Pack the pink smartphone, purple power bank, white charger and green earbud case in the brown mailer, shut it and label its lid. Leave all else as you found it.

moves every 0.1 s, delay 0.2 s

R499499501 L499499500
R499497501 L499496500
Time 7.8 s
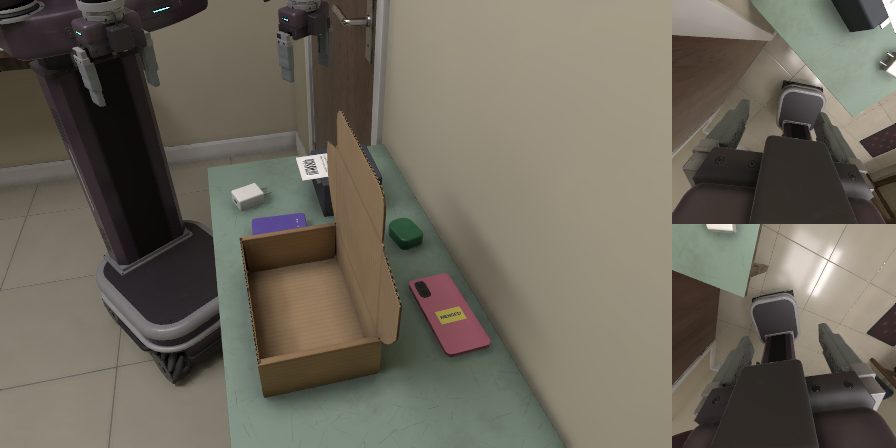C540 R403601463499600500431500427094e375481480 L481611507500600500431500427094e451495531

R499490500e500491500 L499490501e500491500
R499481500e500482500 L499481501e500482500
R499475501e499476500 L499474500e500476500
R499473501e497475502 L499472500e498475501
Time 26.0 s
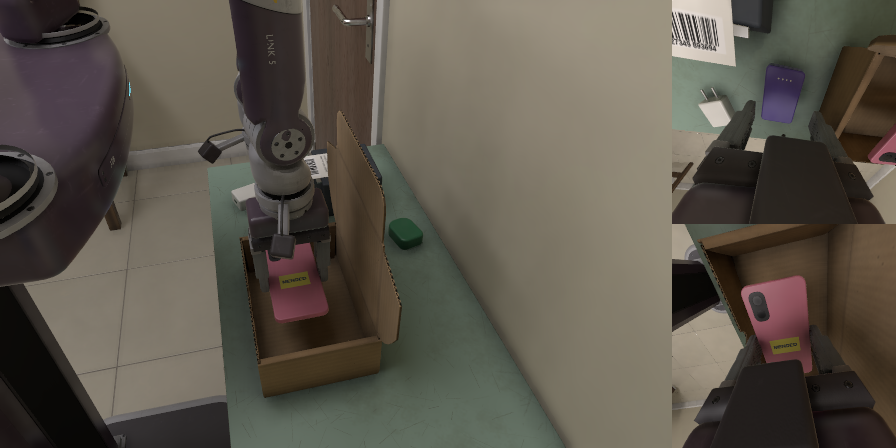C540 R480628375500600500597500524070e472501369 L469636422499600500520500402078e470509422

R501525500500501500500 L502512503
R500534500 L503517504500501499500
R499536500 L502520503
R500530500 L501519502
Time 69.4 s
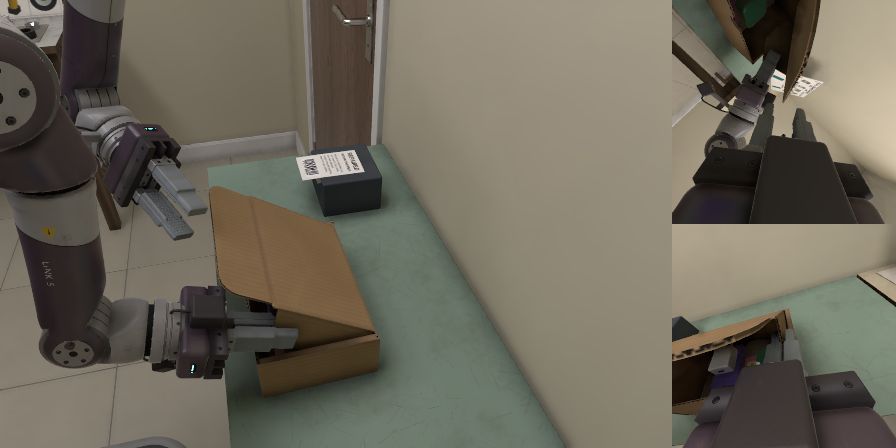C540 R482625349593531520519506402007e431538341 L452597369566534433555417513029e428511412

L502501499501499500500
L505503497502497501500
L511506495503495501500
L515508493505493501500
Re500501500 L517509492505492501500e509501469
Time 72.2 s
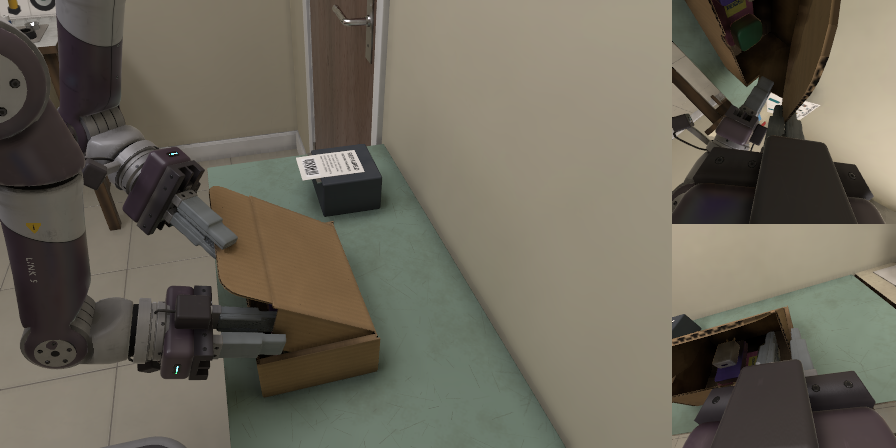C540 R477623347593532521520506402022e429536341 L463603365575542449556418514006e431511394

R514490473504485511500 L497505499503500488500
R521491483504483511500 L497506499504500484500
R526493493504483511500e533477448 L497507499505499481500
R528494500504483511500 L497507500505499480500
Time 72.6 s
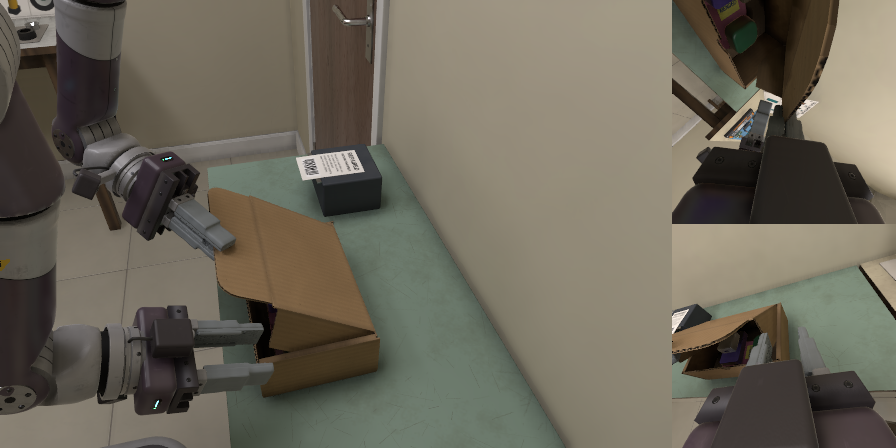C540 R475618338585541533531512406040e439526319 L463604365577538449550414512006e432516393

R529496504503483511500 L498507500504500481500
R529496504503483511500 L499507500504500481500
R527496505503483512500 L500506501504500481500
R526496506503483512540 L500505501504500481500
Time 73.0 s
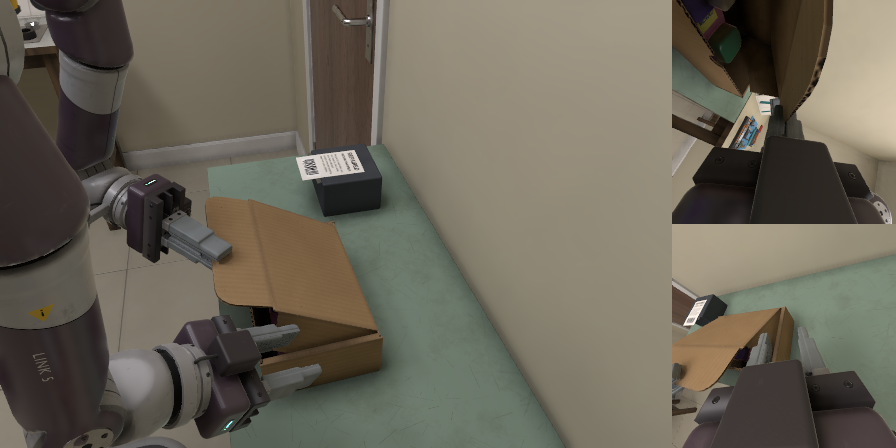C540 R487616336565550557551526418040e450518303 L462607364586518452523403505006e431531391

R523497510503483512540 L501504501504500481500e485531503
R520499514503484512535 L501505501504500481500
R516500519503484511500 L502504502504500482500
R514500524503484511500 L502503502504500483500
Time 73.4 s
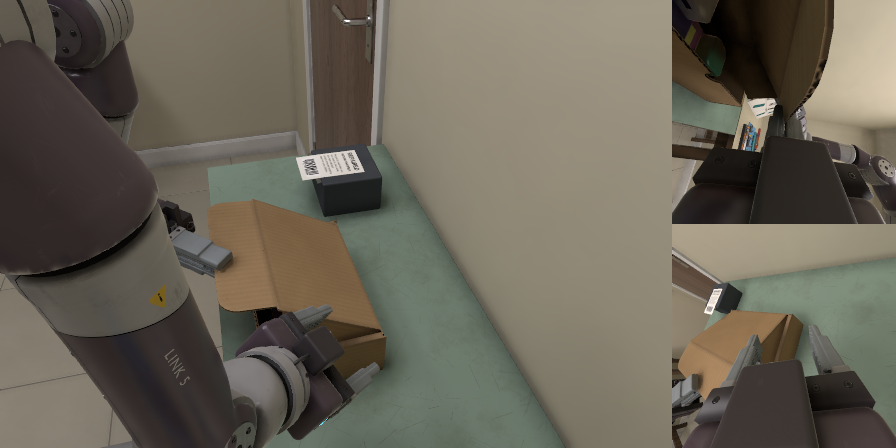C540 R499615339541556572564540434080e456516299 L462610364588498452497400498006e427545390

R509503529503484511500 L503503502503500483500
R506503532503484511500 L504503502503500483500
R503504535503484511500 L504502503504500483500
R502505537503485511500 L504501503504500484500
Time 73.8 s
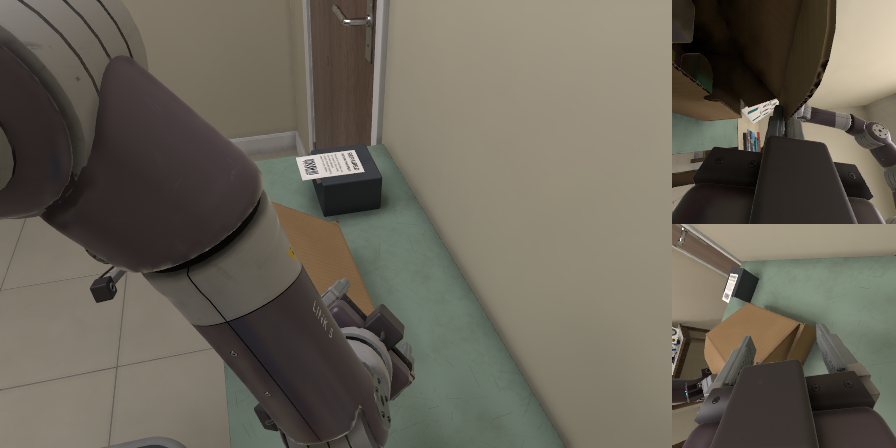C540 R505616349513557581569553452088e464522303 L464612365585479451473404493006e423557392

R498508540503486511500 L503500502502500487500
R493510541503488509500 L502500502501500491515
R487512537503493505500 L502502501501500496510e488511502
R483513532502497502500 L502504501500499498522
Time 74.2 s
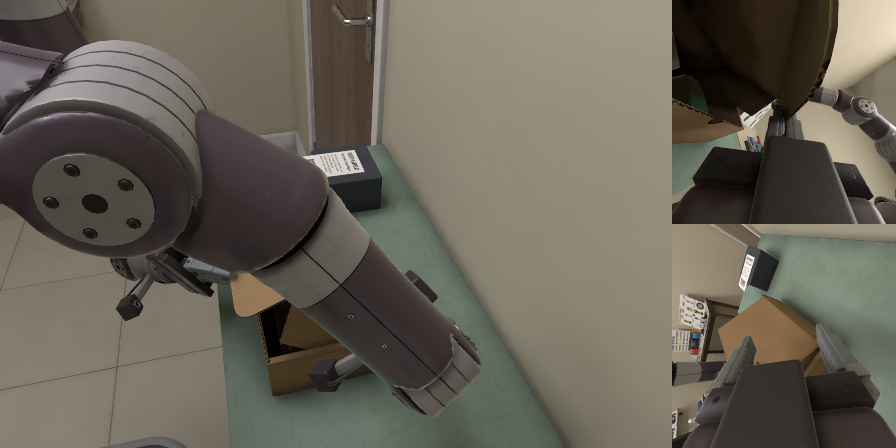C540 R507618361488554583569565468088e468537311 L466613365579465450454412488006e418566395

R485510523 L503506502
R486510516 L504508502499500501522e495509501
R490506508 L506509501499500504500
R491503503500500502500 L505509501498499508500
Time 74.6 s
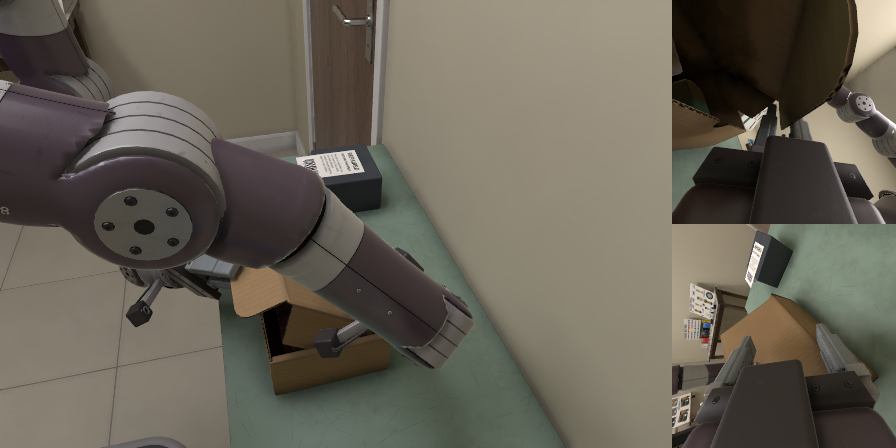C540 R502623377477551583568570476089e466546319 L467615366577461450449415487022e414570395

R492501500500500503500 L502507500497499514500
L500504500495499518500
R494500499500500501500 L499503499495499519500
R494500499500500500500 L499503499495499519500
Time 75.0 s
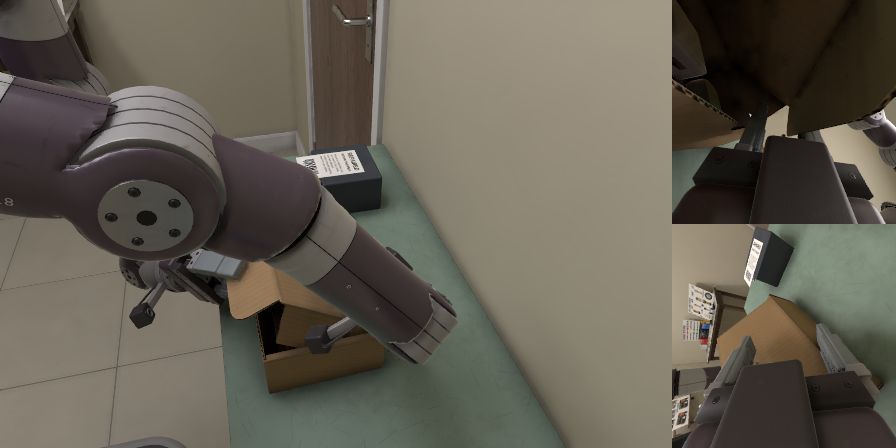C540 R500625379477550583567570476089e466546321 L469619366581468451458410490045e414569395

R495500499500500500500 L499504500495498520500
R495500499500500500500 L500504500495498520500
R495500499500500500500e501499500 L501503500495499520500e511471495
R495500499501500500500 L501503500495499520500
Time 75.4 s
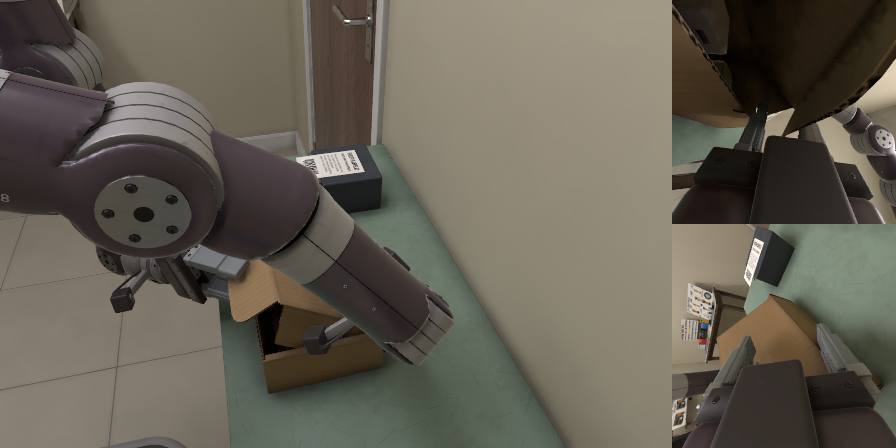C540 R500625379478551583569569476090e466545321 L468620366588487455484401496045e415559393

R495500499501500500500 L502502500496498521500
R495500499500501499500 L501502500496498521500
L501501500496499521500
R495500499500500500500 L501501500495499520500
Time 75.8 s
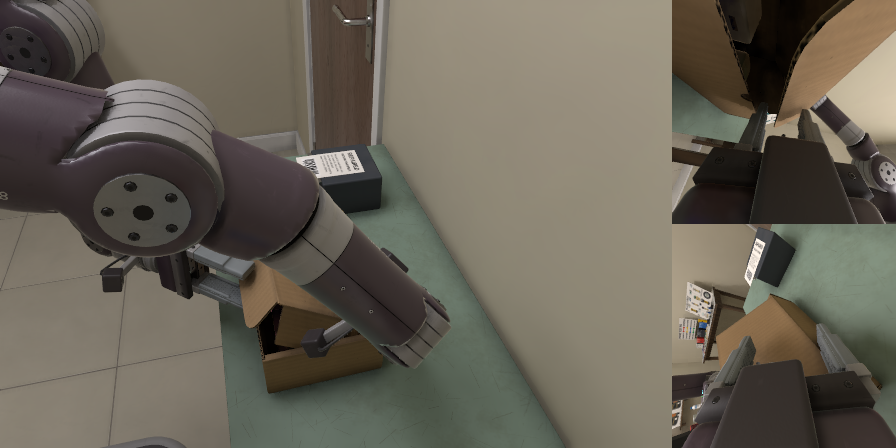C540 R499625379479550584570567478089e466544321 L468621366590509457511401503045e419547391

R495500499501500500500 L500500500495498520500
R495500499501500499500 L500500499496498519500
L501500500497499517500
R495501500500501500500 L502501500498500513500
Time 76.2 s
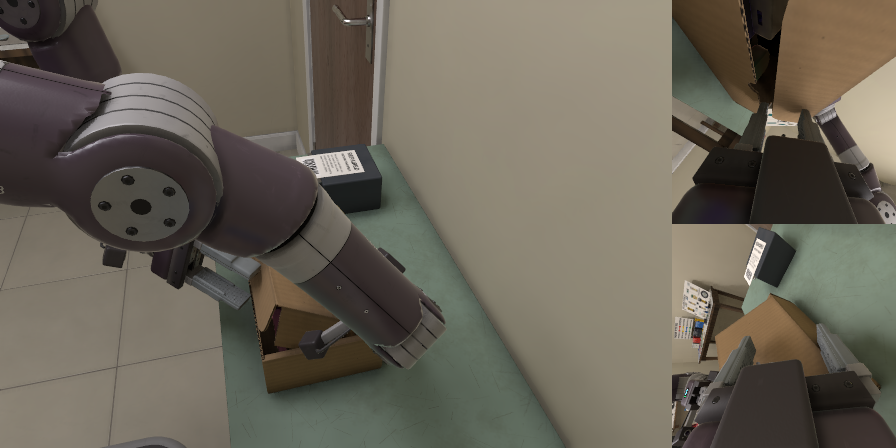C540 R499625378481550584572565478090e466543321 L467621366585531457538408509044e421535390

L503501500499500507500
Re501499500 Le511496499
hold
hold
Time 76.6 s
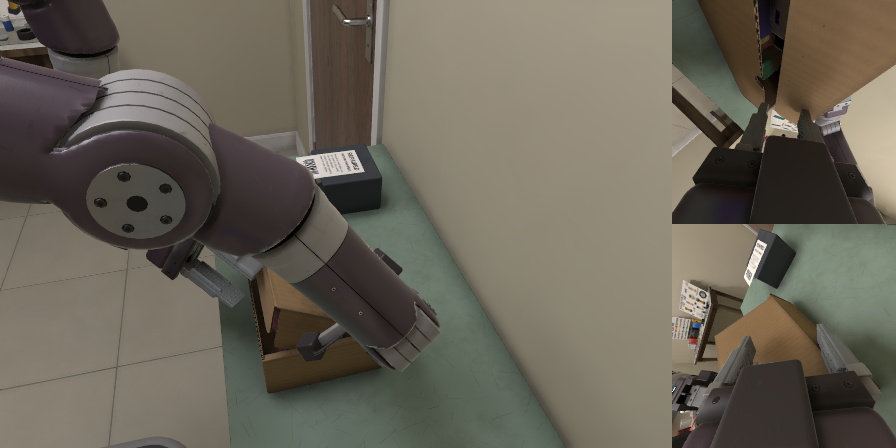C540 R499625378482550585574563478090e466543320 L467622366579544457553416512044e422527391

hold
R493501499500500501500 L507499501500500502488
R491501499 L511498502500499502473
R491502499501500499500 L512497502499499502500
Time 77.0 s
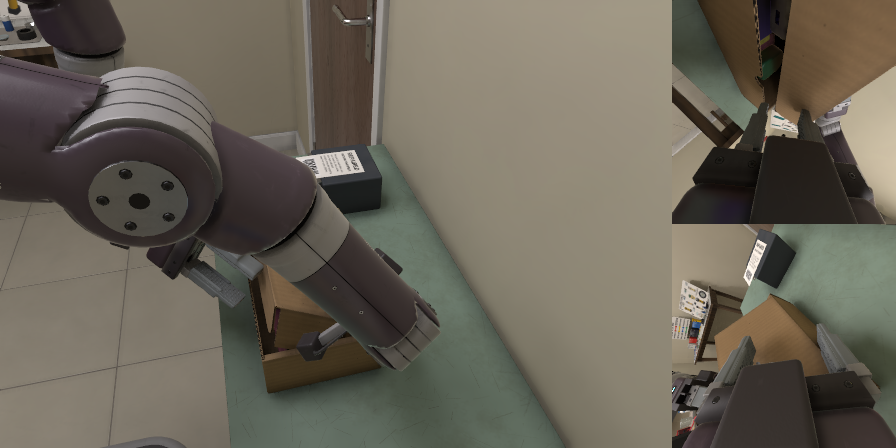C540 R499625378482550585574563478090e466543321 L467622366579544457553416513044e424527391

R490502498501500498500 L508498501499499501484
R490503498501500496500 L506499500500500501500
R491503499502501494500 L503502500
R491504499503501491500 L500506499
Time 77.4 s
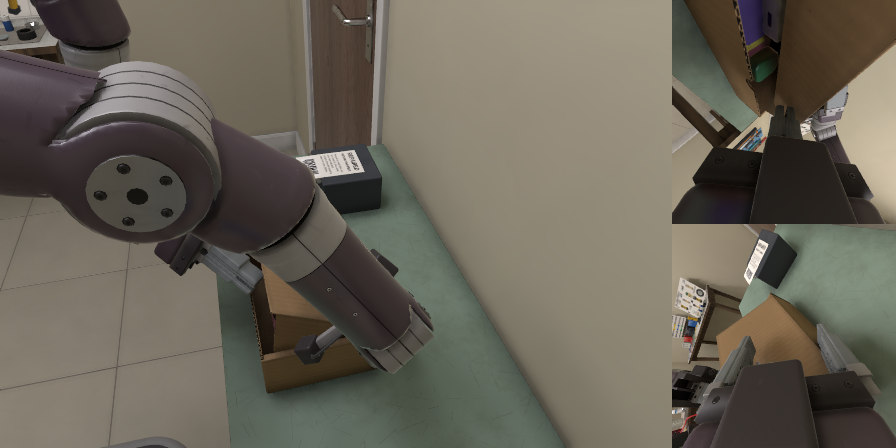C540 R498625378484550585577560479090e466541320 L470621367578545457555417514000e425526392

R491504499503500490500 L497512499
R491504499502500491500 L494515498
R492505499502500491500 L491513498
R493505499502500492500 L488505500
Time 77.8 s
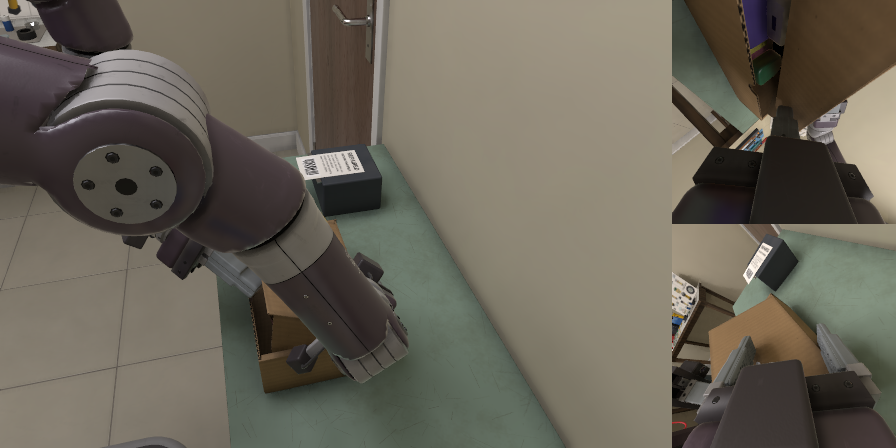C540 R497626378491549587584550481090e465540320 L470623366578546457555418513000e425528391

R494505499502500492500 L485498504
R494506499502500492500 L481493519501499499500
R494507499502500490500 L478494535502497498500
R494508499501500489500 L478496547502496497500
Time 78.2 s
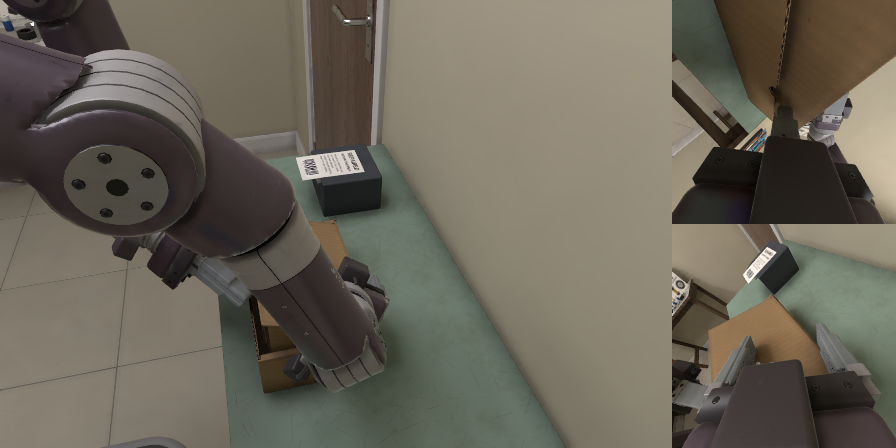C540 R496627378498546589591538482089e464540320 L466627366578546457556418513000e425531391

R494508499501500489500 L480498554503495496500
R494507499502501490500 L483498559503495496500
R494507499502501491500 L486499560504495496500
R495506499501500492500 L492499560504495496500
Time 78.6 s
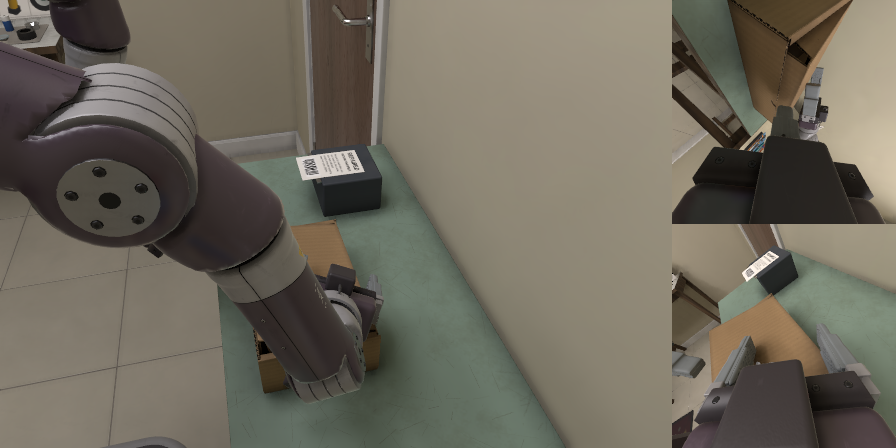C540 R495628378505542591596524484089e463542319 L458625381581545461553416513000e422532408

R495506499500500494500 L499499559504495497500
R495505499500500497500e493508499 L509499559504494497500
L516499557504494497500
L521500556504494497500
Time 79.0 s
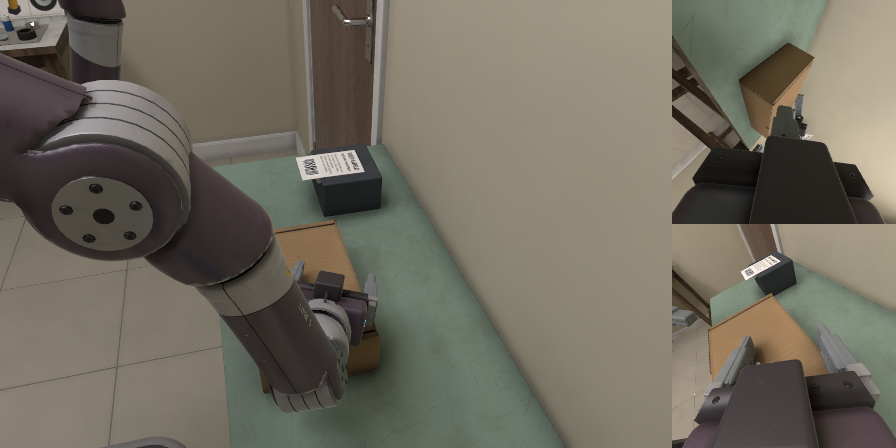C540 R495629378512538592598509484090e461544319 L454625408586541470546412512000e411533432

L523501554504495497500
L521503549504495497500
L518504541504495497530
L516504525503495498500
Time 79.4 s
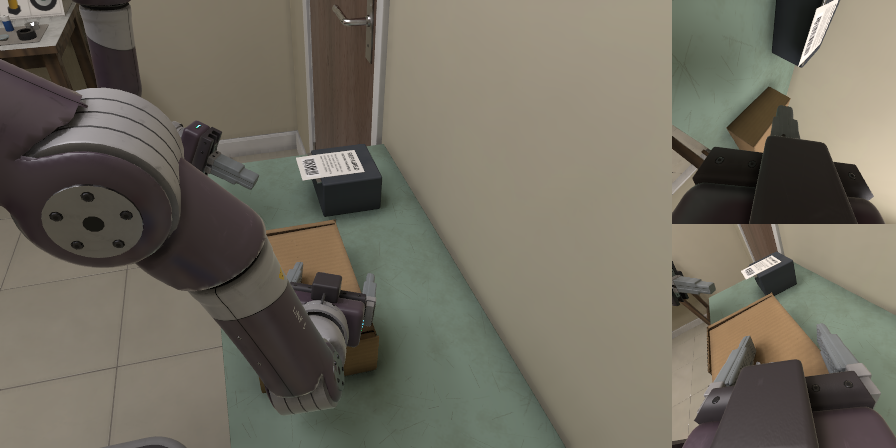C540 R494630378512537592598508484089e460545319 L463625432590538479541409511000e408534442

L514504509502497499500
L508503500
L503500498501499500500
L499499499
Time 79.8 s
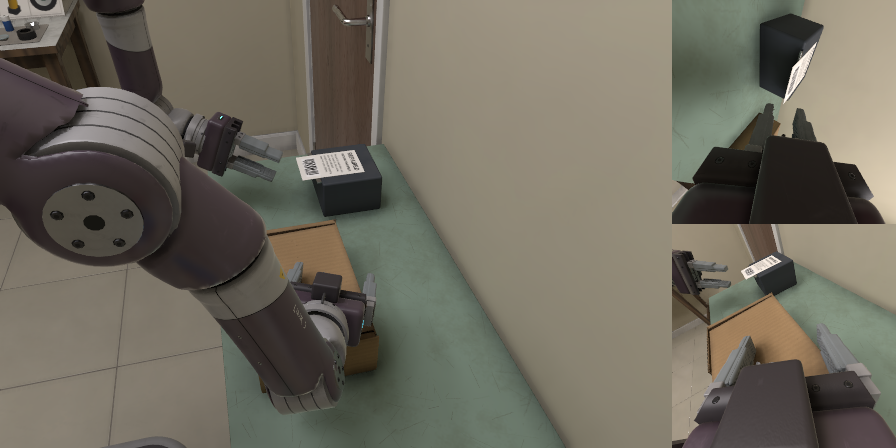C540 R494630378512537592598508484089e460545319 L470627443592536485537408509030e409538444

hold
hold
hold
L505500502
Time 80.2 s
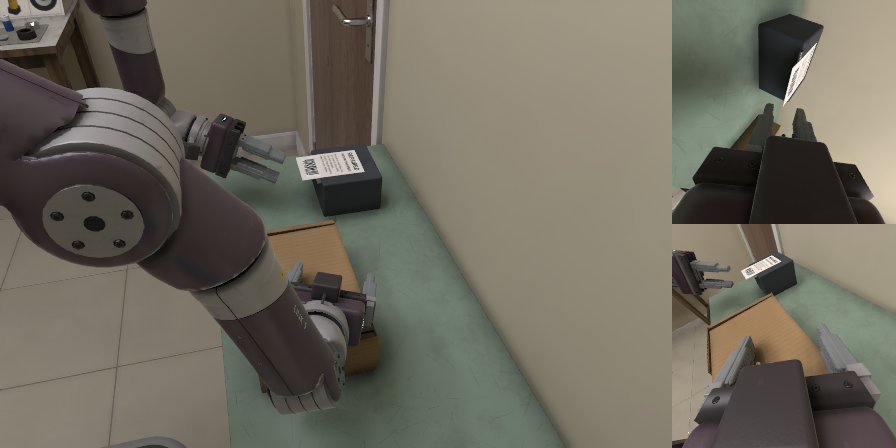C540 R494630378512537592598508484089e460545319 L471628443592536486537408509030e410539444

L511501505
L520502509501500499500
L526502511
L524501509
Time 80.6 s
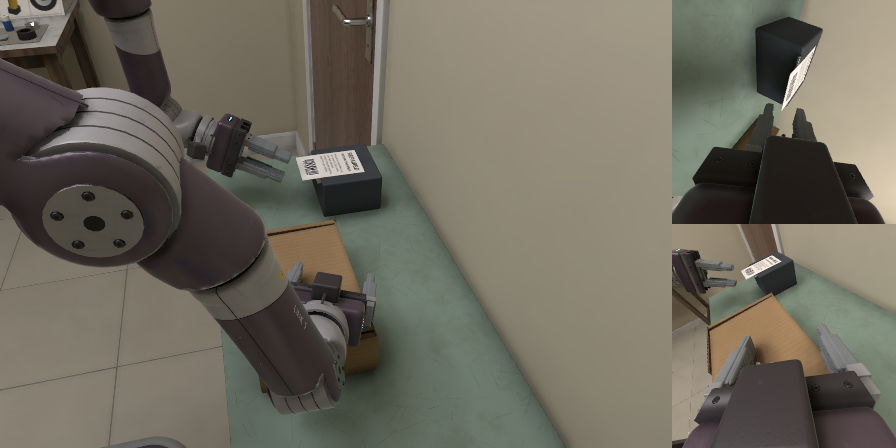C540 R494630378512537592598508484089e460545319 L474628445592536486537408509030e411539444

L516499504
L508498501
hold
hold
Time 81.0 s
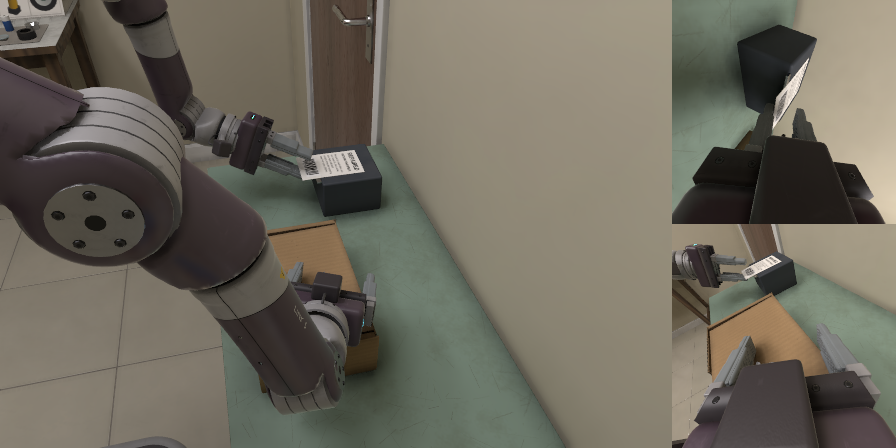C540 R494630378512537592598508484089e460545319 L482629448593535486536407508030e415542443

L499499499500500500470
hold
hold
hold
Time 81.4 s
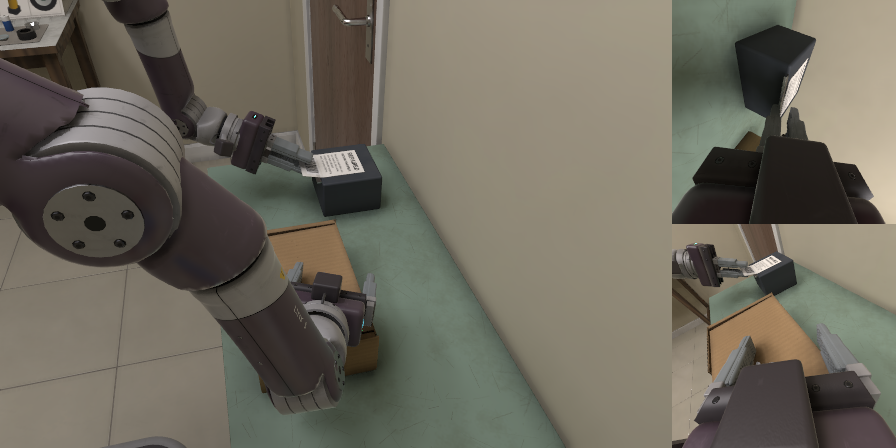C540 R494630378512537592598508484089e460545319 L483629448592535486537407508001e415542442

hold
hold
R497497499 L500494500
R498490498 L500487500
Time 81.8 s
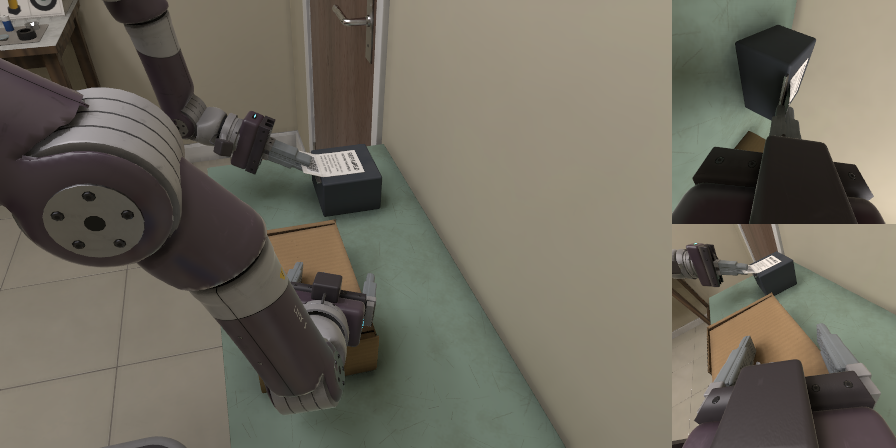C540 R494630378512537592598508484089e460545319 L483629448593535486537407508000e415542442

R501479497498501502500 L501478500
R503473495496501503500 L501471500
R502478490492502506500 L500463497
R500487485488503510460 L499460491
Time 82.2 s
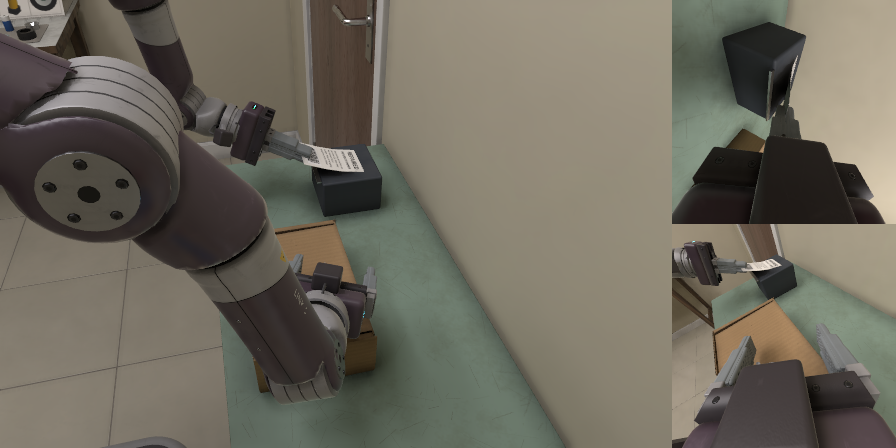C540 R495624377512539591598510483088e460540319 L484623448592536486537407508000e415537443

R499494481485504511460 L497469474
R499498480485504511460e499482499 L495481457e501480472
R499501481485503511460 L493492446
R499502481484503512460 L491497441
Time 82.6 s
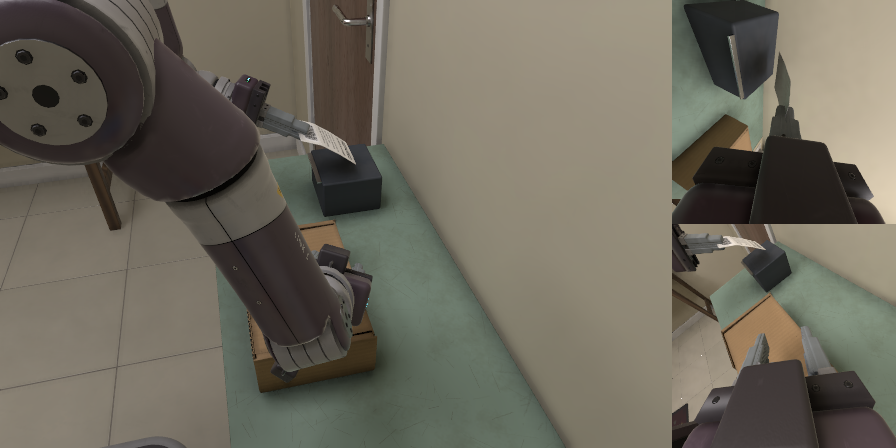C540 R495620372510553584596518478048e461526318 L483610444592536487537407508000e415523439

R498503482485504511484 L490501441
R499504483487504509500 L490502441
R499503487491502506500 L491501440
R499502492494501504500 L490501440
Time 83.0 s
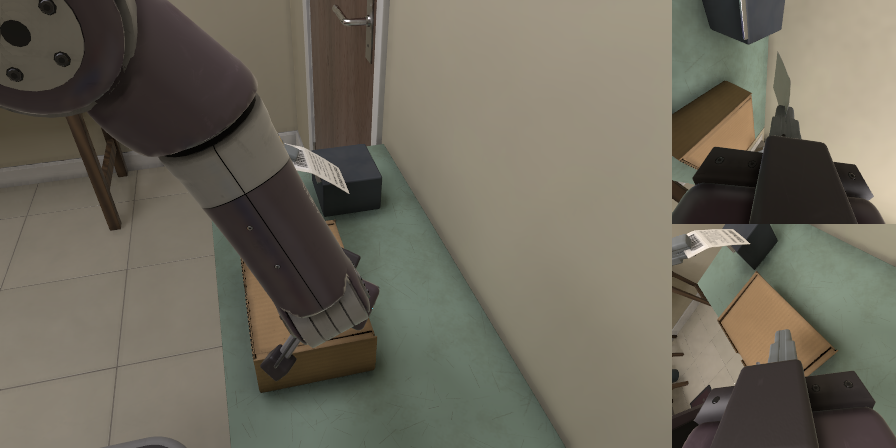C540 R494621364503572569590528467000e460519318 L479609418592536487537407508000e418519424

L490501441
L491502442499500499500
L495506446
L498510452
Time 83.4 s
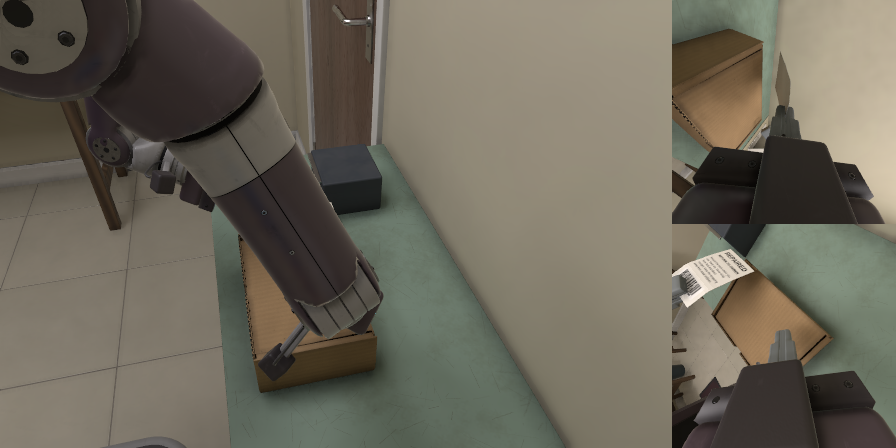C540 R494622362500577564588530464000e461517318 L476609394592536487537407508000e421519404

R499499500 L500511467
R499499500 L501508480
L500504491
L499501497
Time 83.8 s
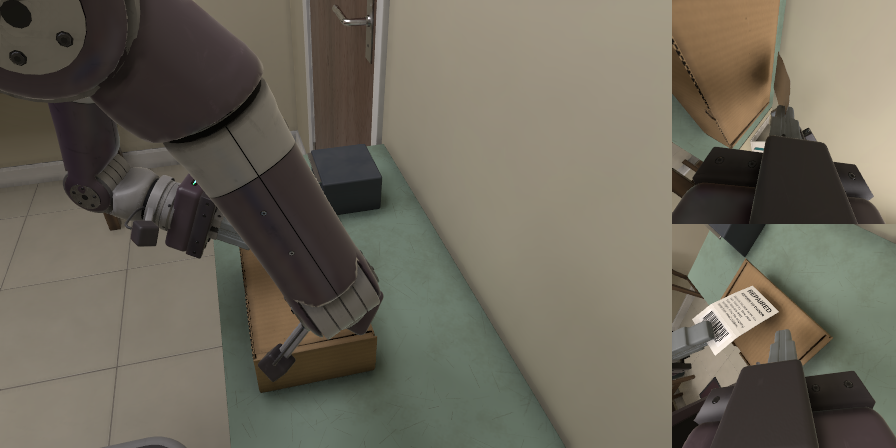C540 R494622361500577564588530464000e461517318 L476613377593535487536407508000e421524385

hold
hold
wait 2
R499499501 L499499501
hold
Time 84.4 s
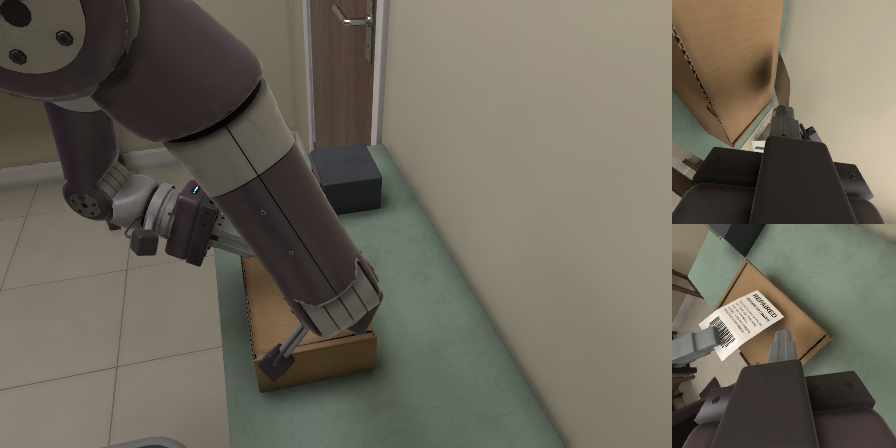C540 R494622361500577564588530464000e461517318 L476614375593535487536407509000e421525383

L500499501
hold
L499499500
hold
L498502500
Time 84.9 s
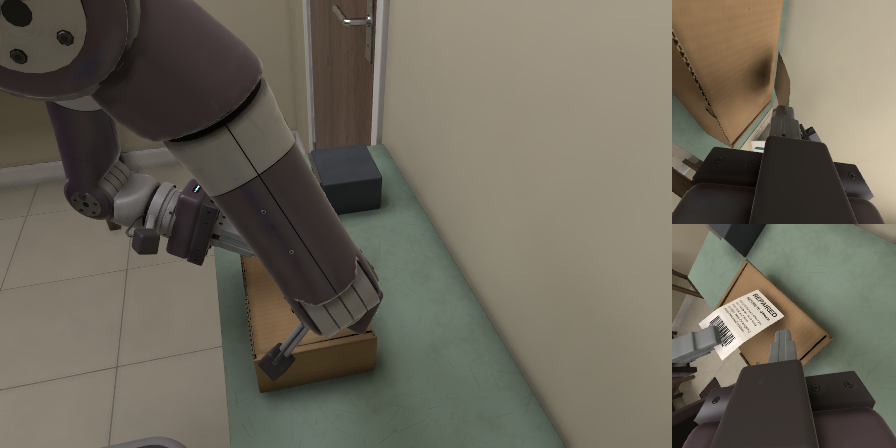C540 R494622362500577564588530464000e461517318 L476614375593535487536407509000e421525383

L497507500
R498499503 L495513499
R498499507 L491519498
R496500516 L489523498
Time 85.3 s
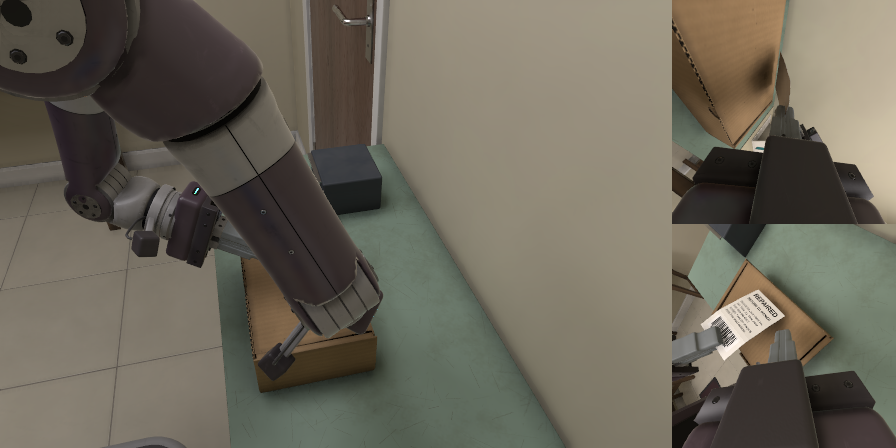C540 R494622362500577564588530464000e461517318 L476615375593535487536407509000e421526383

R495501526 L491521498
R493502535 L493517499
R492503541 L495513500
R493506536 L497508500
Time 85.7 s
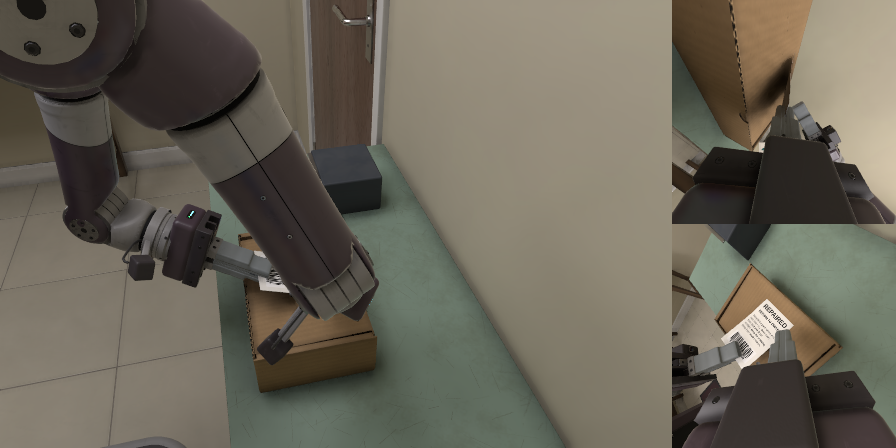C540 R494622366500577564588530464000e460517323 L473623375593535487536407509000e421535381

R495513525500500500500
R496516512 L499499500500500500514
R498514504 L499497500500500500509
R499508500 L498496500
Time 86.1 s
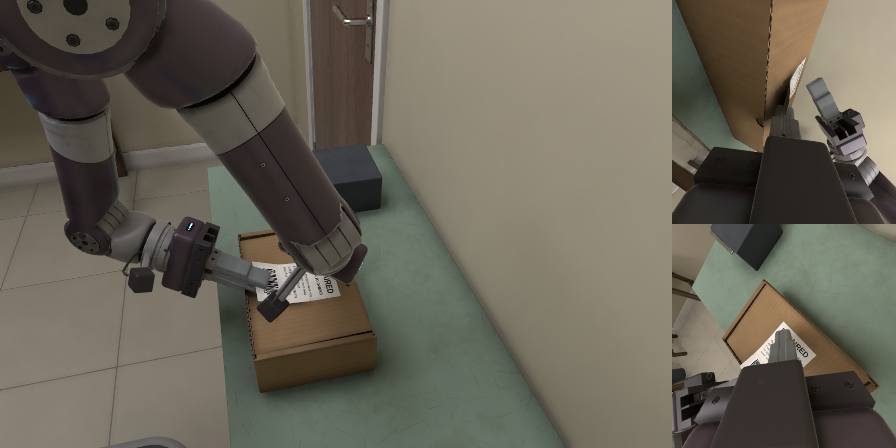C540 R491624381500577564588530464000e459521332 L471628374593535487536407509000e421539380

R499504499 L497496499
R498498499 L493496498
R497491499 L487498497
R488488497 L481497499500501500500
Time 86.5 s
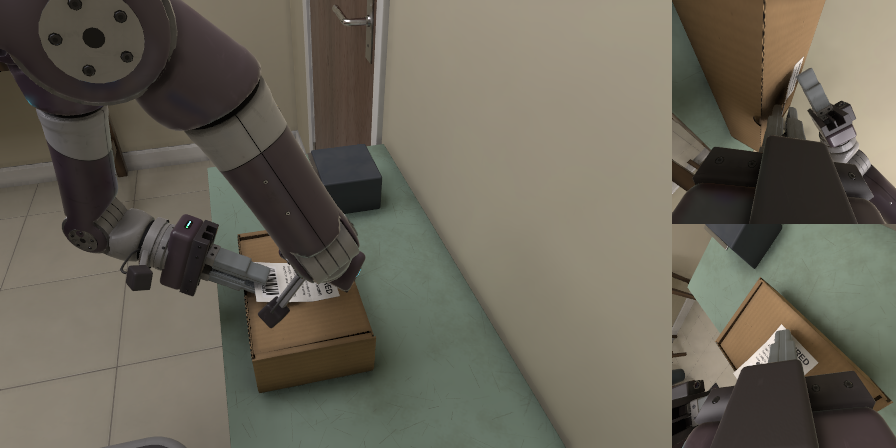C540 R491629383500577564588531464000e459525333 L471627374593535487536407509008e421538380

R474491493 L476493505499502500500
R471501493 L476489518498504501500
R482511497 L480484533497507502500
R494514500 L483482543496508502500
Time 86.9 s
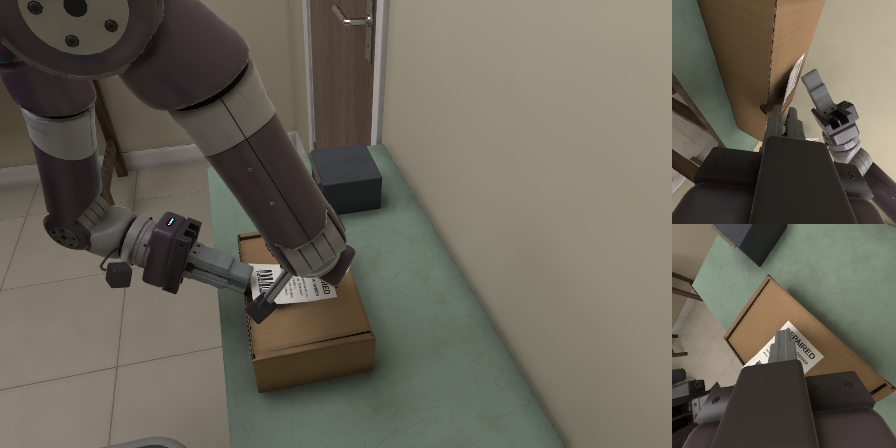C540 R488626382500577564588530464000e457519333 L466626374593535486537407508008e418537380

R499509500 L484481546495508502500
R499499499 L483480546495508502540
R497491499 L483480546495509502540
R488488497 L483482544496508501540
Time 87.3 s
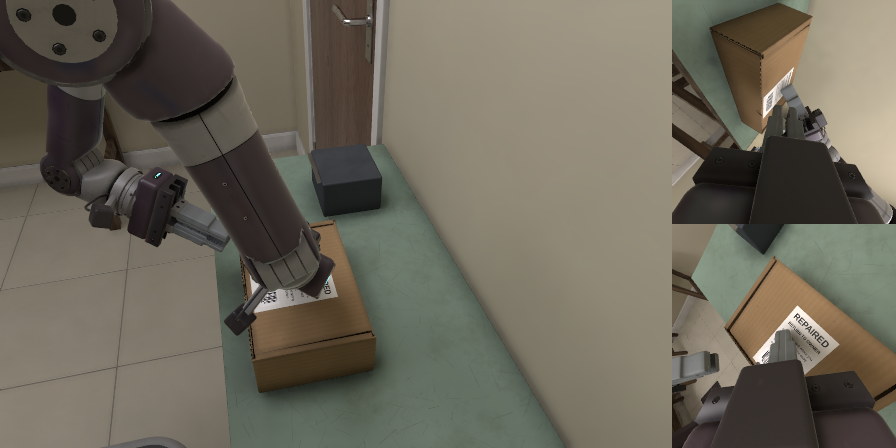C540 R482630381500577564588531464000e456522333 L456619390589538475541409510008e419530407

R474491493 L484484541497507501540
R472501492 L488488533497506501540
R483511495 L492492522498504501513
R494513498 L496496512
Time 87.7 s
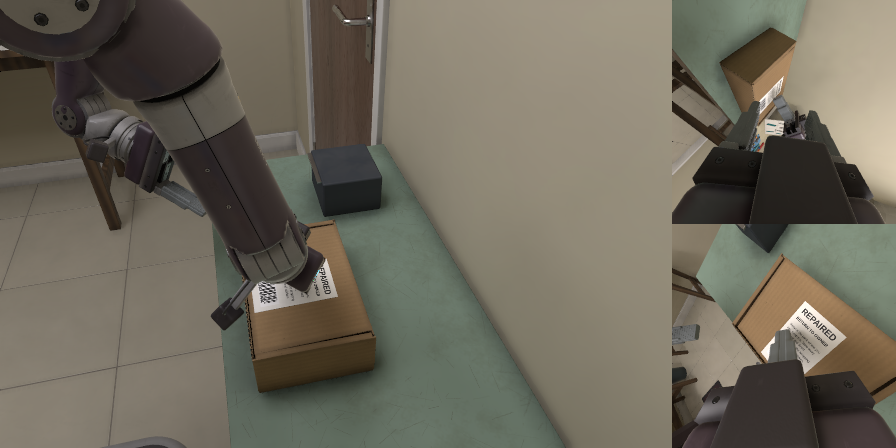C540 R477627380500577564588530463000e453517332 L450612407585538463544411511081e406521435

R499508499 L499498505500501501500
Le505501510
Le506502509
hold
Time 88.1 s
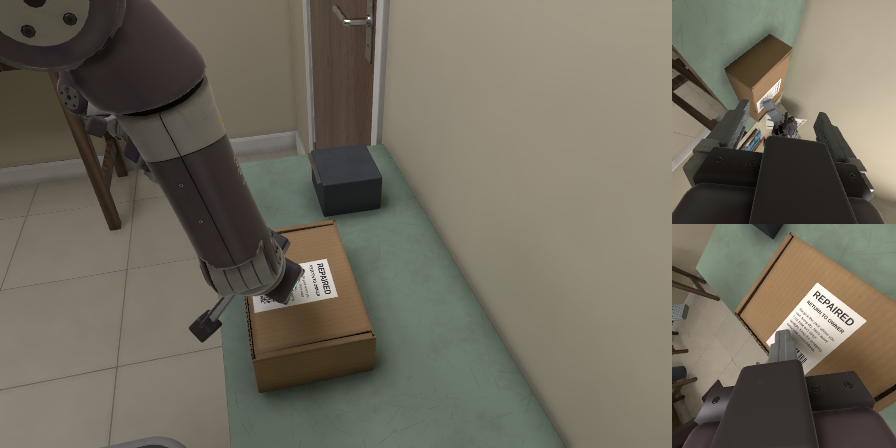C540 R472630379500577564588530464000e453520333 L448610414583538459546412511094e402519441

hold
hold
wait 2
L500499498
hold
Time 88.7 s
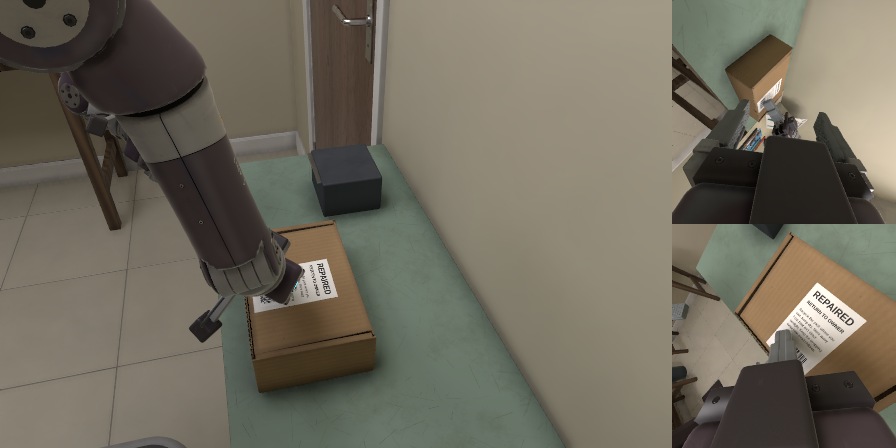C540 R472630379500577564588531464000e453520333 L448610414583538459546412511094e403519443

L500500498
hold
hold
R499497499 L500499499
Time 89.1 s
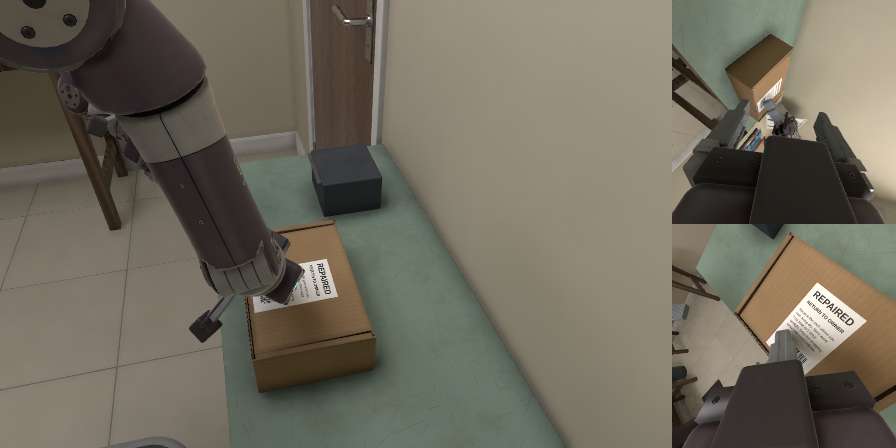C540 R472630379500577564588531464000e453520333 L448610414583538459546412511094e403519443

R500491498
R500480496
R501470491
R504467479
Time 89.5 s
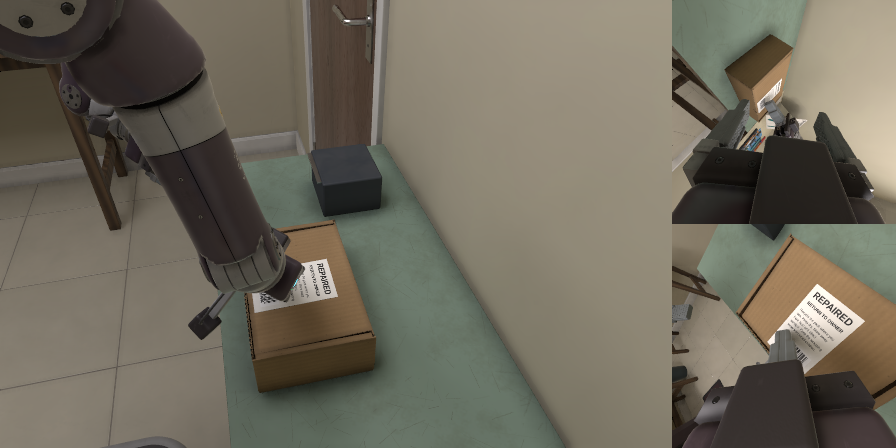C540 R473628379500577564588531464000e452518333 L448610414583538459546412511094e403519443

R508471467500500500540
R510476459500500501540
R510479456500500501540
R507483459500500500540
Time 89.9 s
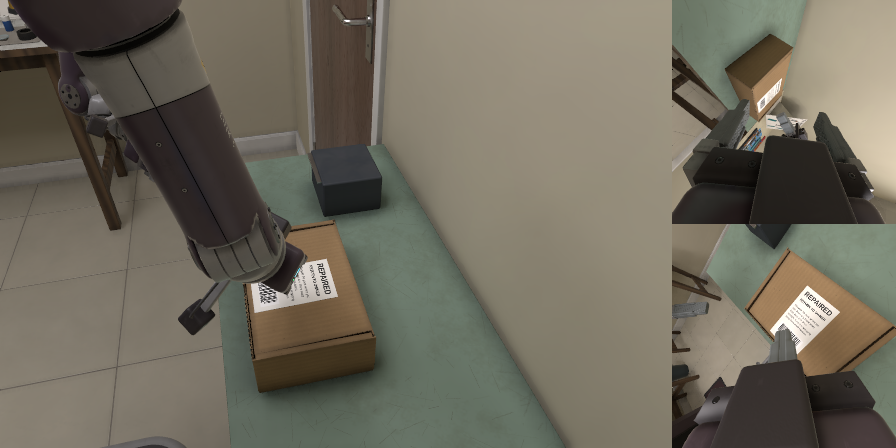C540 R475615369500577564588530463012e452507326 L448610414583538459546412511094e403519443

R505487464500500500540
R503491474500499500527
R502495483
R501497492
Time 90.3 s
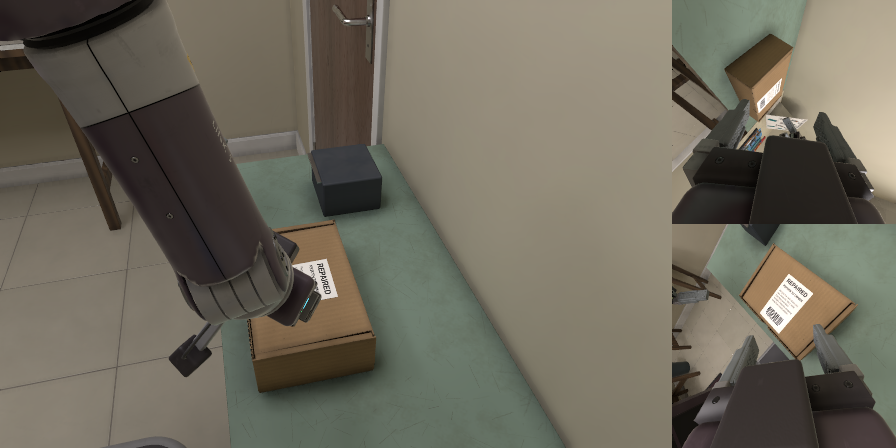C540 R478610355500577564588530463080e453500314 L448610414583538459546412511094e403519443

hold
hold
hold
hold
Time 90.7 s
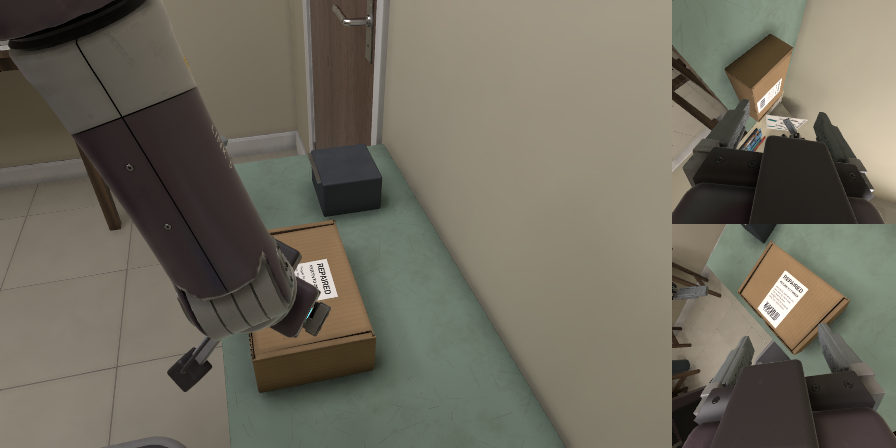C540 R478608350500577564588530464094e453499311 L448610414583538459546412511094e403519443

hold
hold
hold
hold
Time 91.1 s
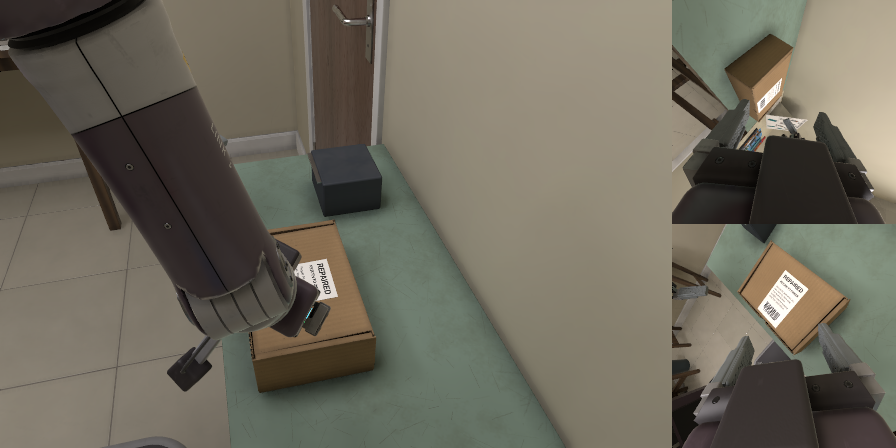C540 R478608350500577564588530464094e453499311 L448610414583538459546412511094e403519443

hold
hold
hold
hold
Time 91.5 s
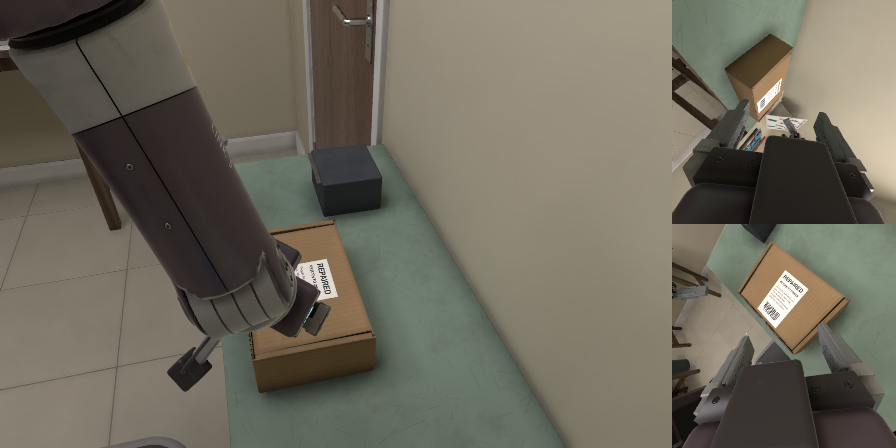C540 R478608351500577564588530464094e453499311 L448610414583538459546412511094e403519443

done
